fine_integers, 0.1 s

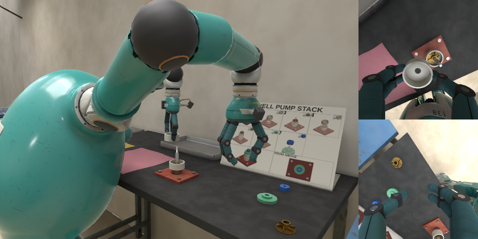R 330 -422 171, 1 -1 -100, -95 30 -1, 39, tips 0 -29 145, 12 27 146, -12 27 146. L 354 -23 147, -1 1 -100, -32 -95 -1, 49, tips 0 33 145, 12 -33 146, -12 -33 146. Base. Camera -121 -859 356, 51 84 -15, 86 -52 1
32963,-42153,17114,-18528,25309,-157,3914,0,-2877,14511,1151,2747,14637,-1151,2748,14637,35371,-2326,14711,-30913,5010,178,4855,0,3284,14486,1151,-3296,14624,-1151,-3266,14633,0,0,0

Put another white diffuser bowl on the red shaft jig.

32957,-42159,17096,-18523,25301,-144,3979,0,-2908,14518,1151,2755,14623,-1151,2755,14623,34683,-6622,14493,-30918,5006,35,3361,0,976,13822,1152,-1412,14220,-1151,-1382,14226,-2,6,0
